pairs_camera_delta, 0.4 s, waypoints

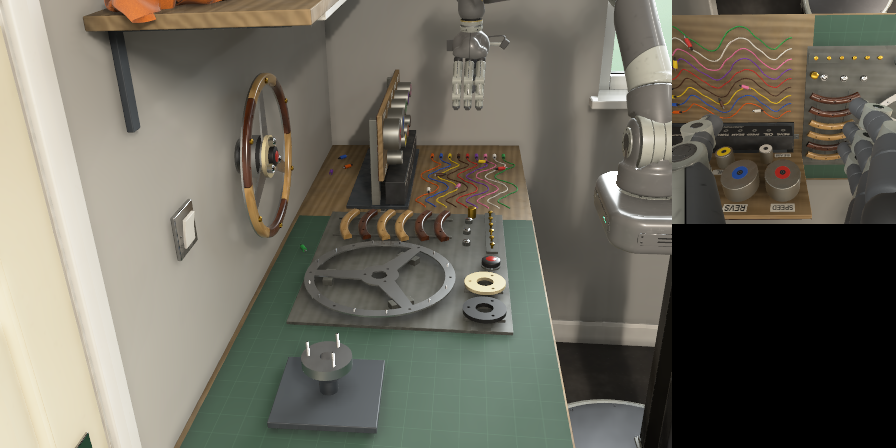R 376 -366 1969, 6 90 43, -23 43 -87, 144, tips 0 -85 177, 30 82 179, 0 82 179, -30 82 179. Base. Camera 879, -6 -90 -43

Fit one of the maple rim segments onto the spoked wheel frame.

position x=-51 y=+41 z=-17 rotation rx=+0.6 ry=+10.9 rz=+5.0 grip=-28 thumb thumb_x=+0 thumb_y=+13 thumb_z=+0 index index_x=+0 index_y=-17 index_z=+0 middle middle_x=+0 middle_y=-17 middle_z=+0 ring ring_x=+0 ring_y=-17 ring_z=+0 | base forward=+0 left=+0 turn_left=+0.0
